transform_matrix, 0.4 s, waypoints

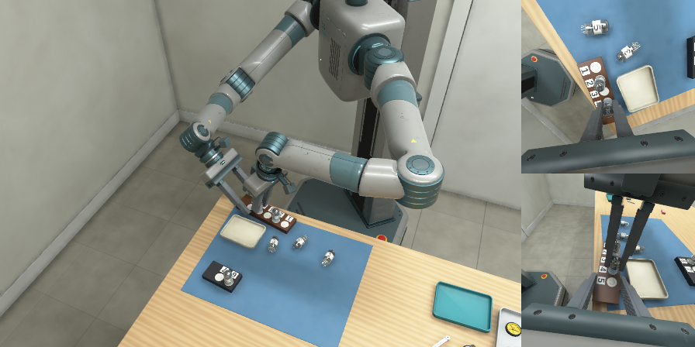R 512 344 873, -45 59 -67, 79 61 0, 54. L 499 378 898, 12 -22 -97, 88 48 0, 21. Camera 713 1228 1891, -18 -69 -70, -95 30 -5
right matrix: -0.408 0.792 -0.454 0.512 0.527 0.611 0.591 0.344 0.746 0.002 -0.666 0.873; gripper: 0.054
left matrix: -0.468 0.876 0.118 0.499 0.849 0.483 -0.216 0.378 -0.246 -0.001 -0.969 0.898; gripper: 0.021

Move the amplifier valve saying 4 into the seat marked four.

right matrix: -0.410 0.791 -0.455 0.513 0.529 0.612 0.588 0.344 0.743 0.000 -0.669 0.869; gripper: 0.042
left matrix: -0.469 0.875 0.117 0.499 0.848 0.483 -0.216 0.378 -0.246 -0.002 -0.969 0.891; gripper: 0.016
